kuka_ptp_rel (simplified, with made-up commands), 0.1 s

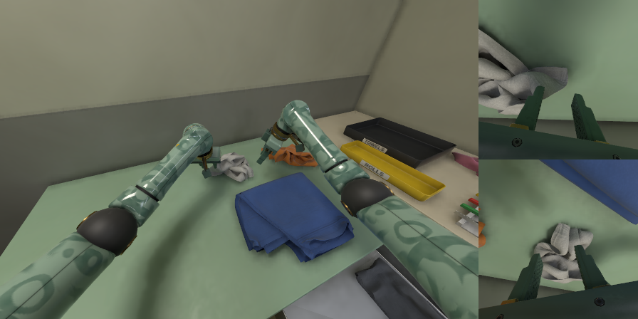R joints 74 17 -32 62 94 -115 0, 681 -173 909, 21 36 -91, -87 49 0, 45. L joints 74 -2 -44 56 55 -98 60, 708 40 868, 46 -6 -88, 12 99 0, 39. Torso joints 247. Base. Head -8 38. Camera 191 -12 1294, 78 -11 -62, -14 -99 0

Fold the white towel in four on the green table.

L: PTP_REL {A1 0.65, A2 -1.41, A3 -0.01, A4 -2.25, A5 -1.53, A6 -0.74, A7 4.00}
